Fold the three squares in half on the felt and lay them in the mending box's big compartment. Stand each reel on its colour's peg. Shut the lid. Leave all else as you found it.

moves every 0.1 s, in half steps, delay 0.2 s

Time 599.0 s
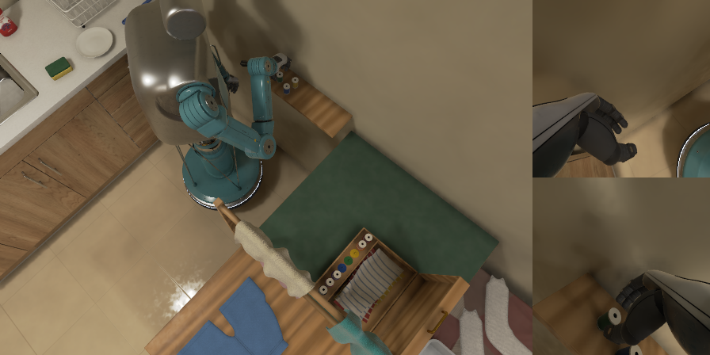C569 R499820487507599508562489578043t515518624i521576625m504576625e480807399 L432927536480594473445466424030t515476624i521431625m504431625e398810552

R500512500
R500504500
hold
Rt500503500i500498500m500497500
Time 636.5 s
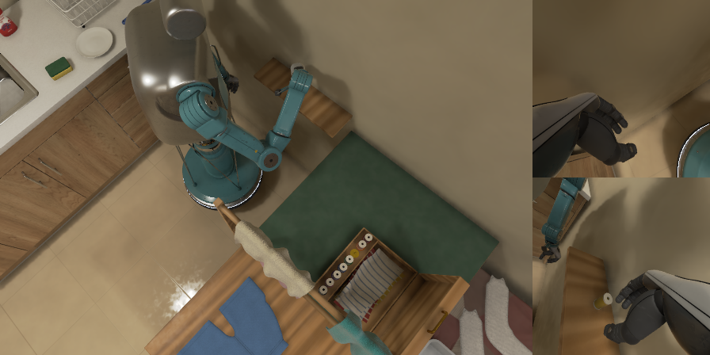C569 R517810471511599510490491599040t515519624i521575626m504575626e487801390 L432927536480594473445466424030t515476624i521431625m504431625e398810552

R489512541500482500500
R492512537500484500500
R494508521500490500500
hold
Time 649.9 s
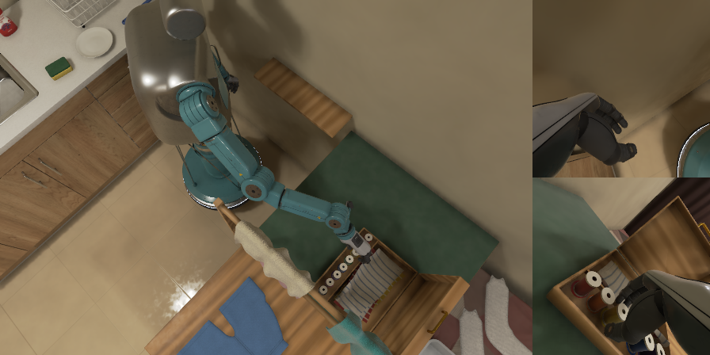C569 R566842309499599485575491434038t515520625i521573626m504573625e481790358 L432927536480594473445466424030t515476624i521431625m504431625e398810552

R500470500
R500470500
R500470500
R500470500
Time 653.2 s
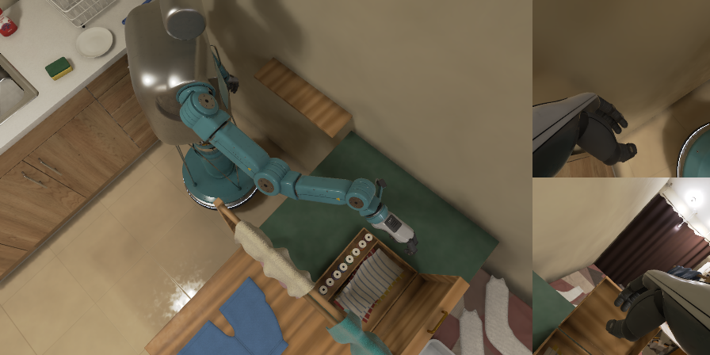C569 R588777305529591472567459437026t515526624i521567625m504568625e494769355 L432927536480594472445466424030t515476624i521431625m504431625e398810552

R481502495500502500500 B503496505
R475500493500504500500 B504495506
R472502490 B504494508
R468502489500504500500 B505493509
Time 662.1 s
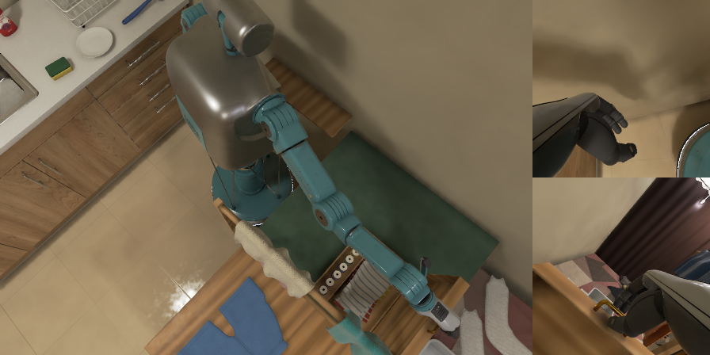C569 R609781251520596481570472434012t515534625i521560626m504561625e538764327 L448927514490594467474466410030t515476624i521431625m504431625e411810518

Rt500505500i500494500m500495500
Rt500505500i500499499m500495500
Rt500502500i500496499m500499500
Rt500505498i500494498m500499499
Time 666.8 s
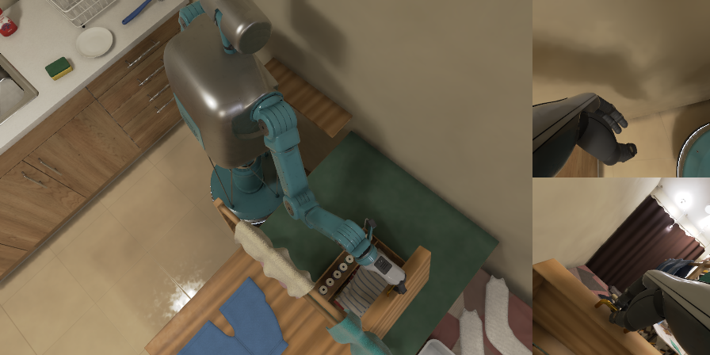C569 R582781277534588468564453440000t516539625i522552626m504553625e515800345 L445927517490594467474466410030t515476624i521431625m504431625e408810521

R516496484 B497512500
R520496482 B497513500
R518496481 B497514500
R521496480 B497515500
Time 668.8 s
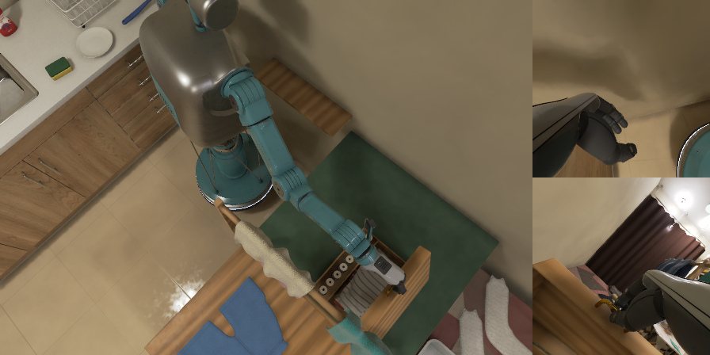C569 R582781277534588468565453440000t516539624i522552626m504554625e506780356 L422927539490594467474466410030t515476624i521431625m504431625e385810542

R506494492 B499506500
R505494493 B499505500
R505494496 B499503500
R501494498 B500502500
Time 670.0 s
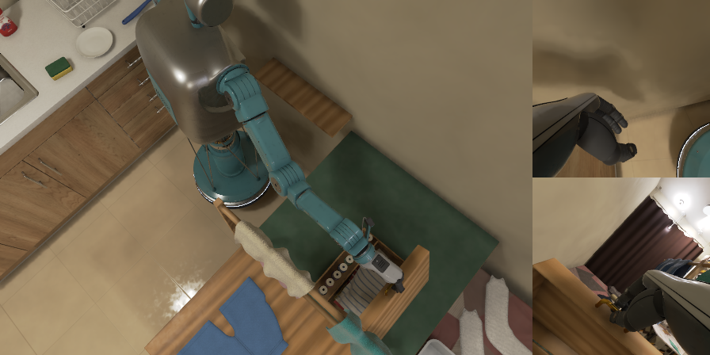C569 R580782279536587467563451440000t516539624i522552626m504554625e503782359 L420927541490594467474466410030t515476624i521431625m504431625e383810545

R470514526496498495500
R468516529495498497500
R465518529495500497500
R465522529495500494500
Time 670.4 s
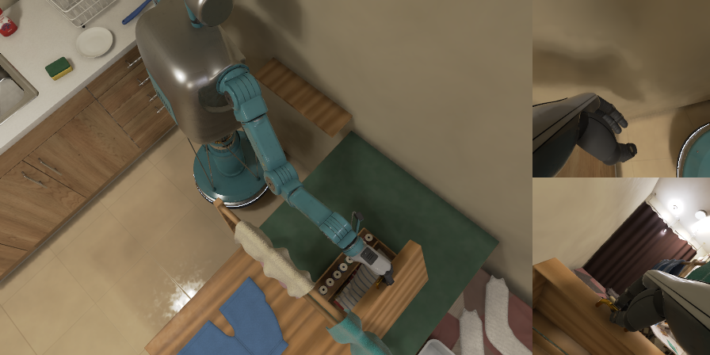C569 R573786285539584463562446443000t516540624i522552626m504554625e498792364 L420927541490594467474466410030t515476624i521431625m504431625e383810545

R465524529495500494500
R465526529495500494500
R465528529495500494500
R465532529495500494500
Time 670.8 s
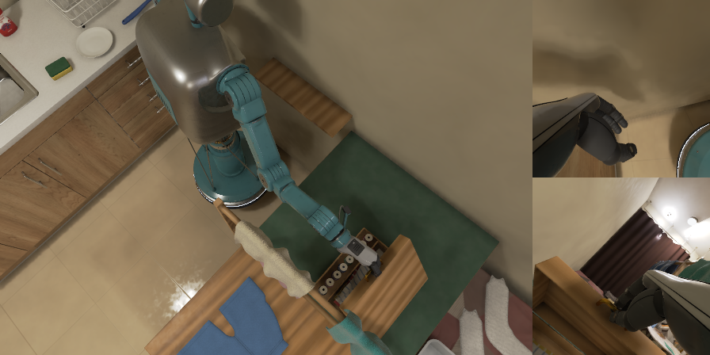C569 R567791290542581460560442445000t516540624i522552626m504554625e491802372 L420927541490594467474466410030t515476624i521431625m504431625e383810545

R466534528495500494500
R469536527495500494500
R469538527495500494500
R470540526495500494500
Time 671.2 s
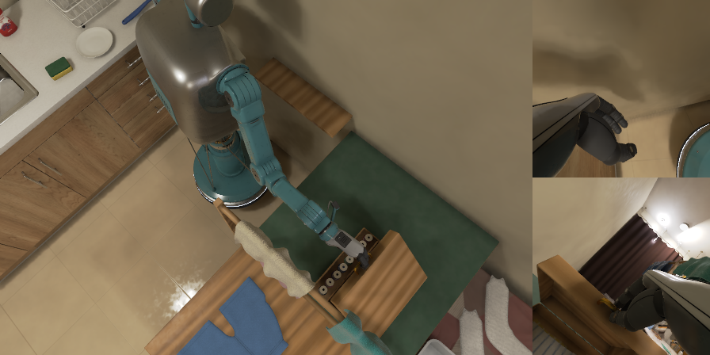C569 R561798296546578457557437447000t516540624i522552626m504554625e484809380 L420927541490594467474466410030t515476624i521431625m504431625e383810545

R471540524495500494500
R472542522495500494500
R474542521495498494500
R477542518496498495500
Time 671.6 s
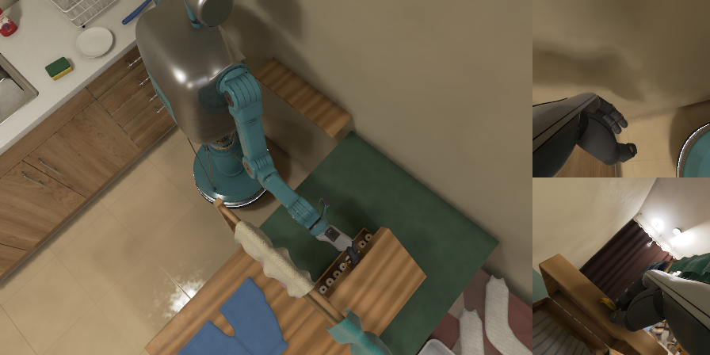C569 R555808302550573453553431450000t516540624i522552626m504554625e476814389 L420927541490594467474466410030t515476624i521431625m504431625e383810545

R479540517496500495500
R480540515496500495500
R483540515496500495500
R484538513496500495500
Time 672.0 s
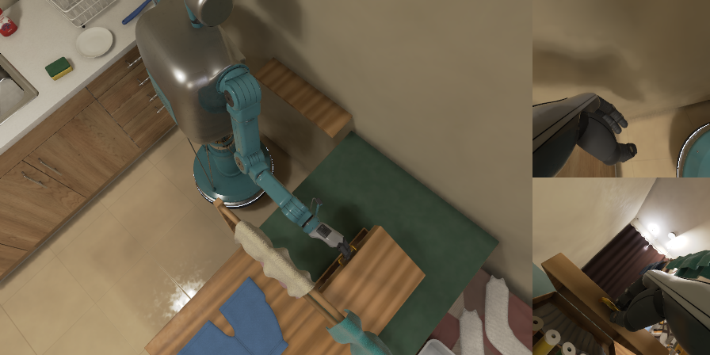C569 R552816305553569451551428453000t515540624i522553626m504554625e468816393 L420927541490594467474466410030t515476624i521431625m504431625e383810545

R485536511496500495500
R488532511
R490528508497500498500
R492518504
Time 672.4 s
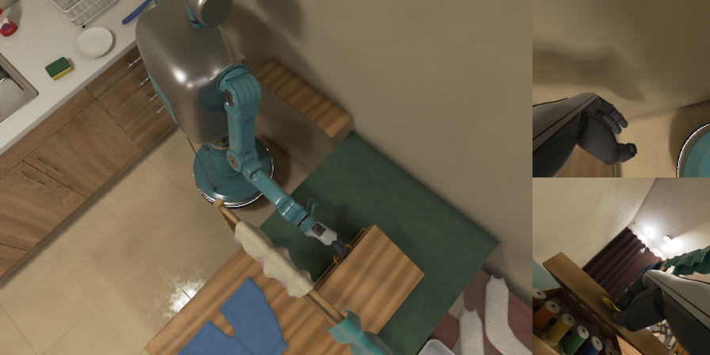C569 R549823307555566449548425455000t515540624i522553626m504554625e462815394 L420927541490594467474466410030t515476624i521431625m504431625e383810545

hold
Ri499492497m500499500
hold
R496502502
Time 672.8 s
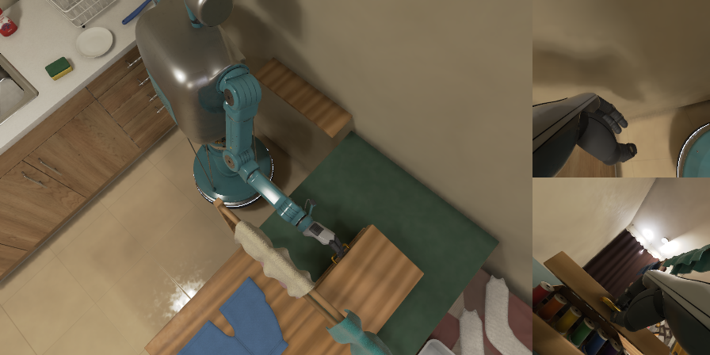C569 R549826308556565448547424456000t515540624i522553626m504554625e460815394 L419927541490594467474466410030t515476624i521431625m504431625e383810545

R493508503
R491516506501500498500
R490522508499500497500
R490526508497500498500
R490528508497500498500
R490530508498500496500
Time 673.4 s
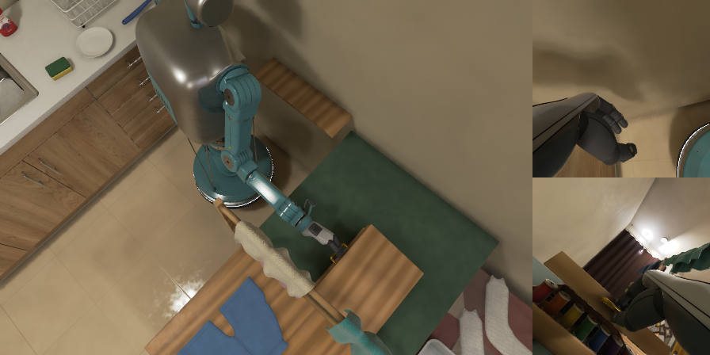C569 R548830308557563447546422457000t515540624i522553626m504554625e457814393 L420927541490594467474466410030t515476624i521431625m504431625e383810545

R490530508
R490528508498500499500
R491526506497500498500
R492524504
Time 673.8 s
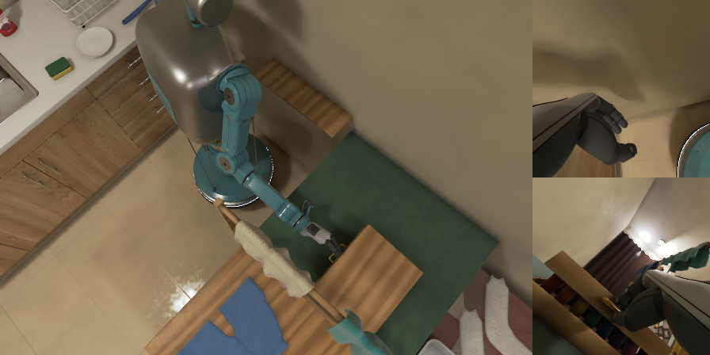C569 R547835309558561446544421458000t515540624i522553626m504554625e455813391 L420927541490594467474466410030t515476624i521431625m504431625e383810545

R492520504
R492518504498500499500t501510496
R492516504
R495512504
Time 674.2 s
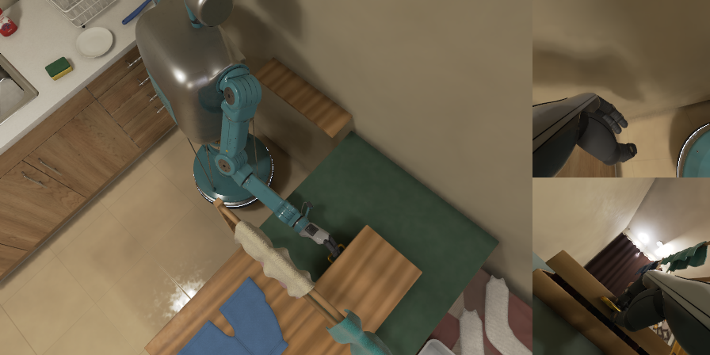C569 R546840310559558445543419460000t515540624i522553626m504554625e454812389 L420927541490594467474466410030t515476624i521431625m504431625e383810545

R495510504
R495508504500500500500
hold
hold
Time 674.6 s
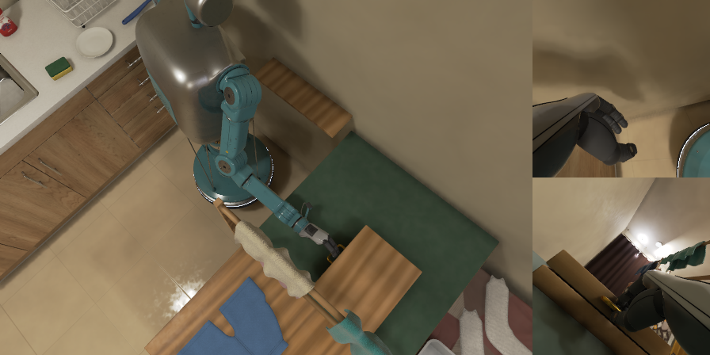C569 R546841310560558444542418460000t515541624i522554626m504554625e454812388 L419927541490594467474466410030t515476624i521431625m504431625e383810545

R495504504
hold
Rt502509497
R495504504
R495506504
R495508504
R495510504
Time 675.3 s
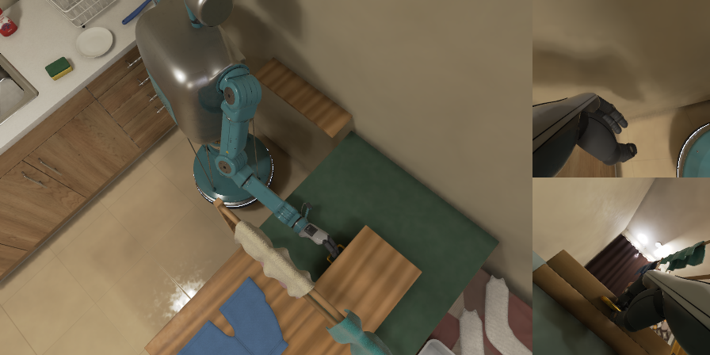C569 R546842310560557444542418461000t516541624i522554626m504554625e454812388 L419927541490594467474466410030t515476624i521431625m504431625e383810545

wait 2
Ri498490496m500497499
hold
R495506504
R495502504
R493500503t501505499i500493498m501498499
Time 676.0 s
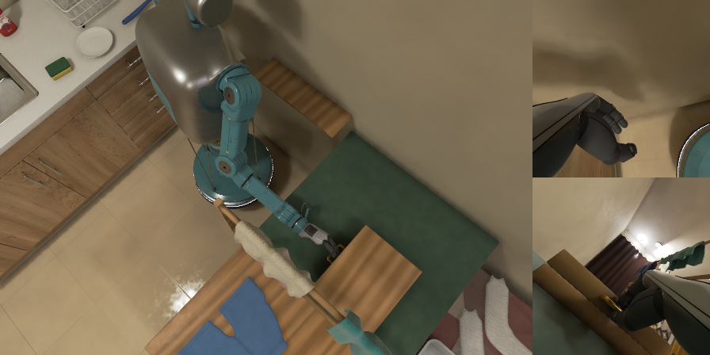C569 R546842310560557444542418461000t515542623i521554626m504554625e454812388 L419927541490594467474466410030t515476624i521431625m504431625e383810545

Rt500502499i500498499m500500499
Rt500500499i500501500m500501500
R495502504t500499500i500501500m500501500
Rt500498500i500501500m500501500
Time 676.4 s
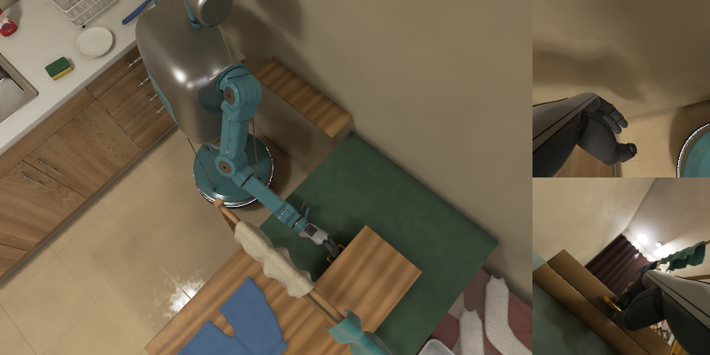C569 R546841310560558444542418461000t515541624i521556626m504555626e454812388 L420927541490594467474466410030t515476624i521431625m504431625e383810545

Rt500498500i500502499m500502499
Rt500495500i499507499m500505499
Rt500490500i499511499m500510499
Ri500508499m500509499
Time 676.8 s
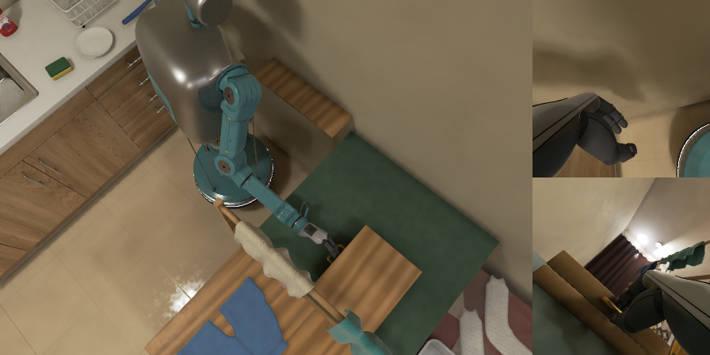C569 R546841310560558444542418460006t515538624i521559626m504559626e454812389 L419927541490594467474466410030t515476624i521431625m504431625e383810545

Ri501503500m500505500
R499500502i501499500m500500501
R494496505m500498500
R488488511t500500501m500498500
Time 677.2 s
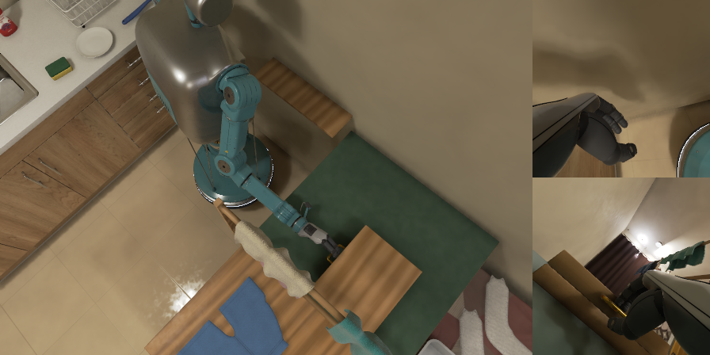C569 R546842310560558444542419460022t515529624i521566625m504567625e453812389 L419927541490594467474466410030t515476624i521431625m504431625e383810545

R481482516
R479480520
R486486513
R495494504
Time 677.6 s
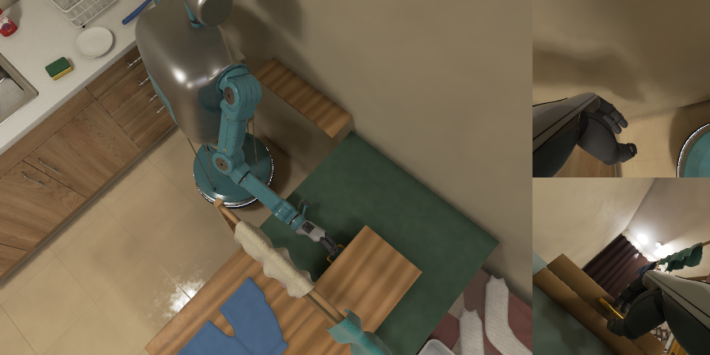C569 R543839313559558444542419460021t515529625i521565625m504565625e449812393 L419927541490594467474466410030t515476624i521431625m504431625e383810545

hold
hold
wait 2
R500504500
hold
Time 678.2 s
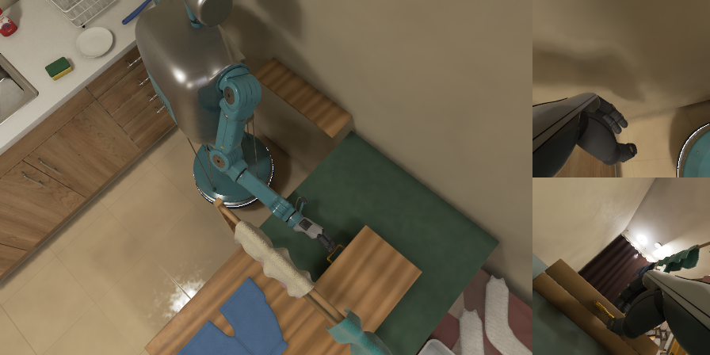C569 R541838314560558444542419460021t515529625i521565625m504565625e449812394 L419927541490594467474466410030t515476624i521431625m504431625e383810545

hold
hold
R495482507505500506500t500496500i500503500m500504500
R491468513509500511500
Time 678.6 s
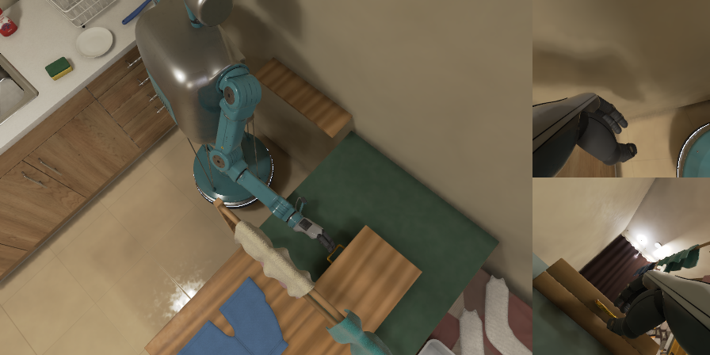C569 R541838314560558444542419460021t515529625i521565625m504565625e449812394 L419927541490594467474466410030t515476624i521431625m504431625e383810545

R490476510509500508500m500503500
R495492504
hold
hold
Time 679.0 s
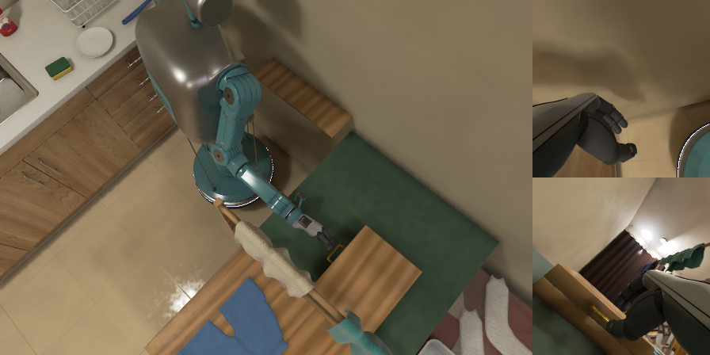C569 R540834316556564448547423456028t515525625i521568625m504568625e449814400 L419927541490594467474466410030t515476624i521431625m504431625e383810545

hold
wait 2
Re496498495
Re496498495
hold
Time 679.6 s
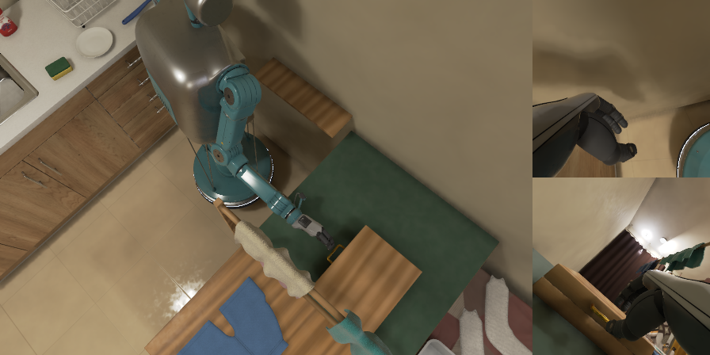C569 R540834316556564448547423456028t515525625i521568625m504568625e449814400 L419927541490594467474466410030t515476624i521431625m504431625e383810545

Re498498496
Re498498496
Re496498495
Re496498495
Re495496494
Re494496491
Re491494489
Re487492484
R500498500e502502501
R504480498t500496500i500504500m500503500e448460428
R499474504504502505500e413412369
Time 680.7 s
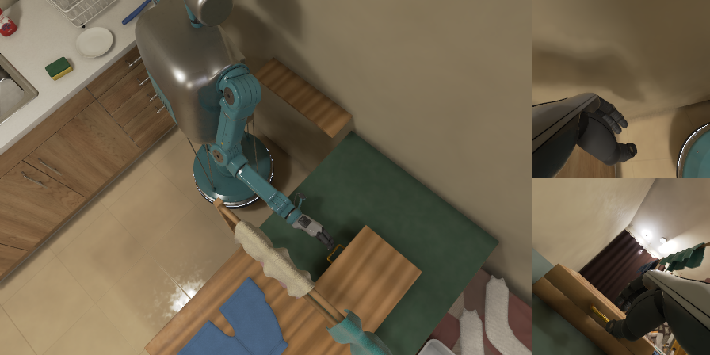C569 R540834316556564448547423456028t515525625i521568625m504568625e449814400 L419927541490594467474466410030t515476624i521431625m504431625e383810545

R485478504511506512500m500503500e401384344
R469494506522512528500t500497500i500503500m500503500
R460504512533514540500t500496500i500504500m500504500
R461504522539510549500t500496500m500504500
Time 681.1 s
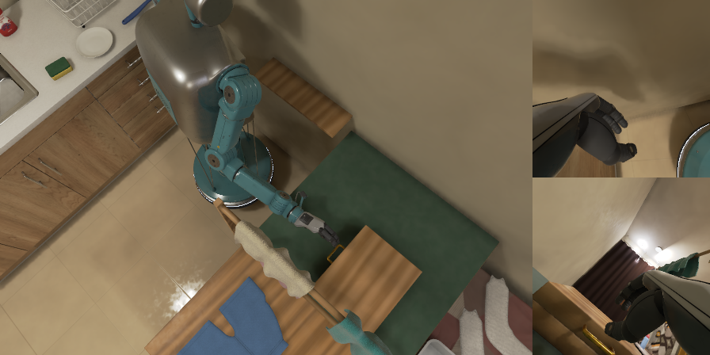C569 R543822317564556447541417463036t515521625i521572625m504572625e440805386 L419927541490594467474466410030t515476624i521431625m504431625e383810545

R466496532538506551500t500494500i500505500m500506500
R473480535532502542500t500496500i500503500m500504500e479368408
R486460527522500525500t500493500i500507500m500507500e496414449
R496448519516500516500t500497500i500503500m500503500e500442468 Le500500500
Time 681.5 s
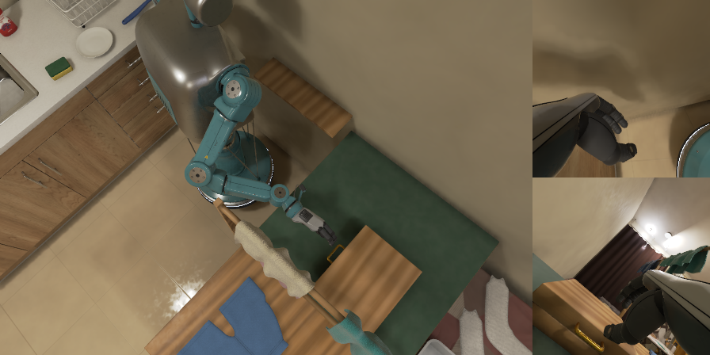C569 R536819322543580459558440445047t515516625i521578625m504578625e430778362 L419927541490594467474466410030t515476624i521431625m504431625e383810545

R499448519516500516500t501493500i500507500m500507500e501462481 Le500500500
R500444517519500518500t501497500i500503500m500503500e502490494
R501430523526500525500t500492500i500508500m500507500e505498496
R502404533532500532500t500497500i500503500m500503500e512492489
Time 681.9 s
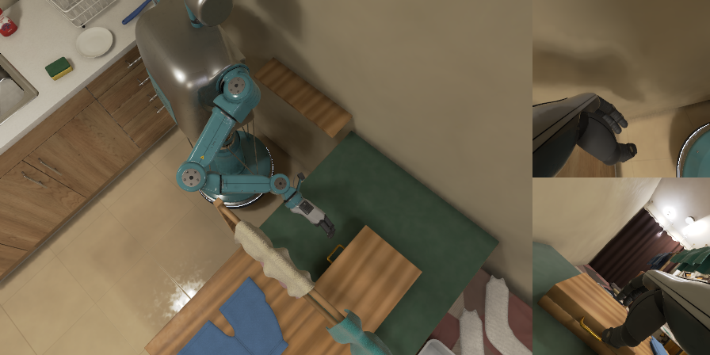C569 R535813325539584462561446442060t515510625i522584625m504585625e430769358 L419927541490594467474466410030t515476624i521431625m504431625e383810545

R502380543539500539500t500492500i500507500m500507500e524486480
R501370547541500543500t500493500i500506500m500507500e529484476
R502368550e530484474
Re530484474
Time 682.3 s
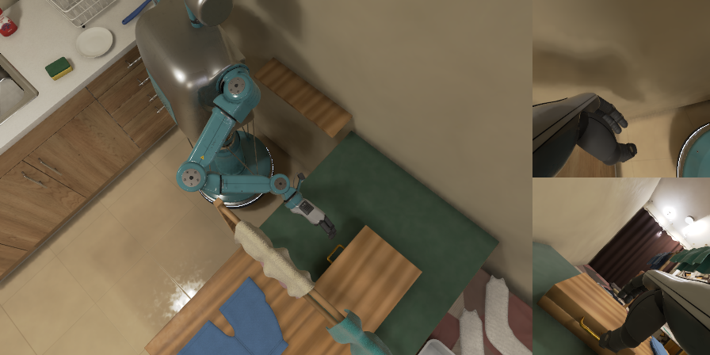C569 R535813325539584462561445442074t515502625i522591626m504592625e430769358 L419927541490594467474466410030t515476624i521431625m504431625e383810545

Re530484474
Re530484474
R500500500500500500500
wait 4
E493498
E475493
E447484
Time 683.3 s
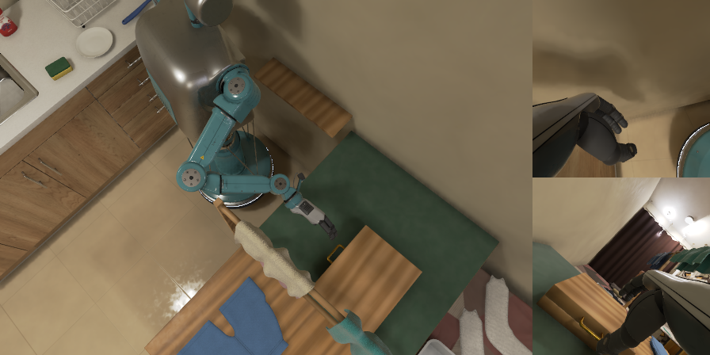C569 R535813325539584462560445442080t515499625i522594626m504594625e430769358 L419927541490594467474466410030t515476624i521431625m504431625e383810545

E416475
E387466
E365459
E350454
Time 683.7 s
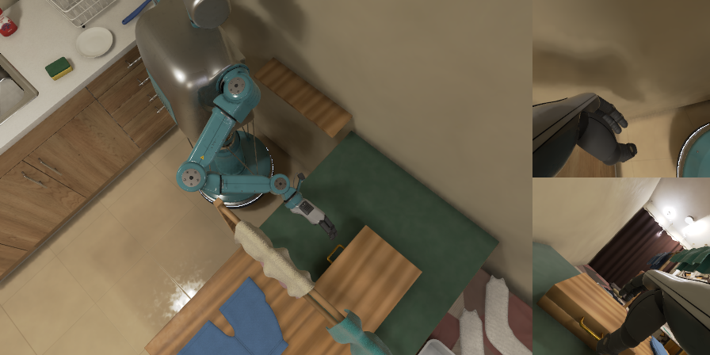C569 R535813325539584462560445442080t515499625i522594626m504594625e430769358 L419927541490594467474466410030t515476624i521431625m504431625e383810545

E344452
E348453
E360457
E380463
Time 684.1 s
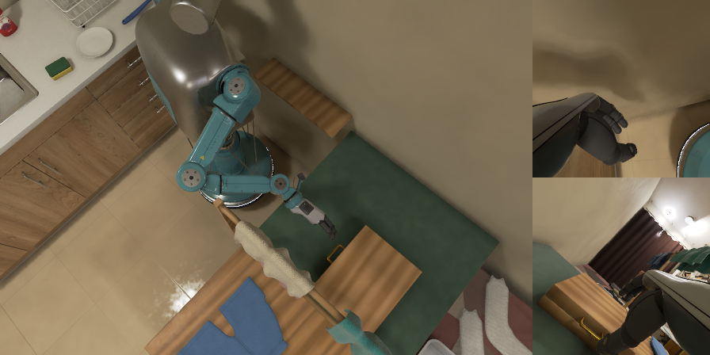C569 R535813325539584462560445442080t515499625i522594626m504594625e430769358 L419927541490594467474466410030t515476624i521431625m504431625e383810545

E407472
E440482
hold
hold
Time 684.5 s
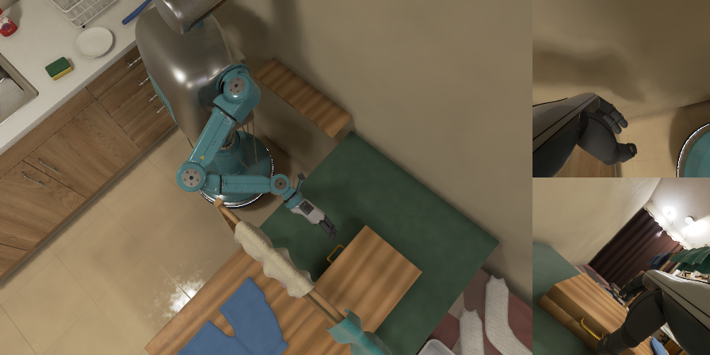C569 R535813325539584462560445442080t515499625i522594626m504594625e430769358 L419927541490594467474466410030t515476624i521431625m504431625e383810545

hold
hold
hold
hold
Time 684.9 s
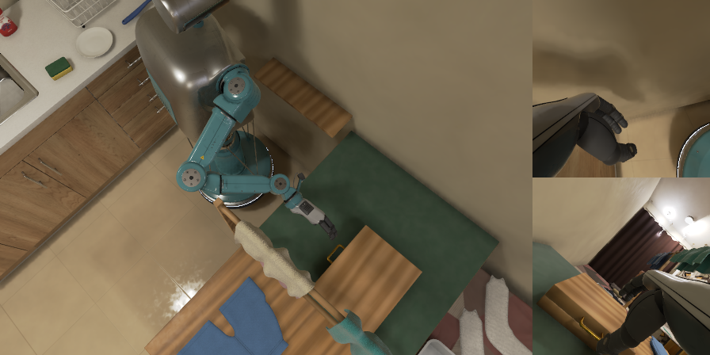C569 R535813325539584462560445442080t515499625i522594626m504594625e430769358 L419927541490594467474466410030t515476624i521431625m504431625e383810545

hold
hold
hold
hold
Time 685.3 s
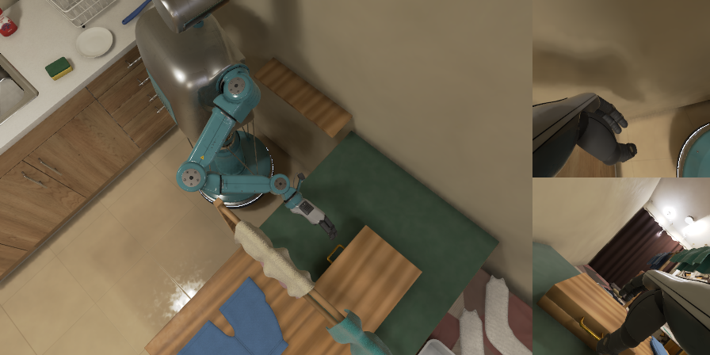C569 R535813325539584462560445442080t515499625i522594626m504594625e430769358 L419927541490594467474466410030t515476624i521431625m504431625e383810545

hold
hold
hold
hold
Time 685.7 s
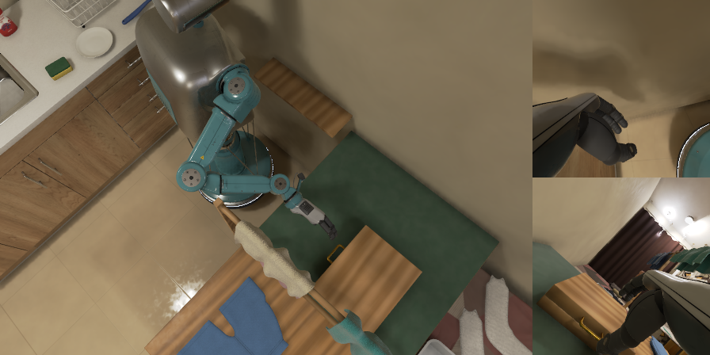C569 R535813325539584462560445442080t515499625i522594626m504594625e430769358 L419927541490594467474466410030t515476624i521431625m504431625e383810545

done
